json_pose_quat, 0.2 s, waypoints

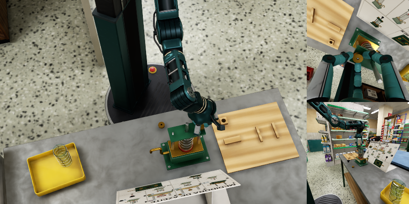R 411 -375 224, 0 -1 -100, -81 -59 1, 27, tips 0 -22 152, 20 11 152, -17 10 151. Base. Camera 599 -1050 1668, -23 42 -88, 90 42 -4
{"arm": {"position": [0.411, -0.375, 0.224], "rotation": [0.004, 0.892, -0.451, 0.001], "gripper": 0.027, "thumb": [0.000, -0.022, 0.152], "index": [0.020, 0.011, 0.152], "middle": [-0.017, 0.010, 0.151]}, "base": [0.000, 0.000, 0.000]}

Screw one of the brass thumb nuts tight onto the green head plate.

{"arm": {"rotation": [0.000, 0.973, -0.230, -0.002], "gripper": 0.025, "thumb": [0.000, -0.021, 0.151], "index": [0.020, 0.012, 0.152]}}
